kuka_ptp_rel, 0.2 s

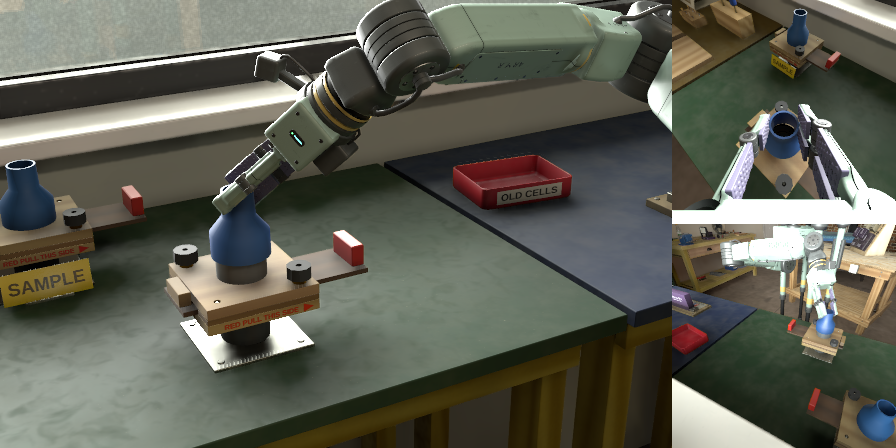R joints 0 103 -74 120 -113 75 63, 494 512 177, 35 65 -68, 89 -46 1, 34. Torso joints 617. Camera -446 494 542, 91 -8 -40, -10 -100 -2

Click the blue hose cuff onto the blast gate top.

PTP_REL {A1 0.08, A2 -0.67, A3 -1.06, A4 0.78, A5 -1.27, A6 -0.36, A7 0.76}
GRIP(24.8)
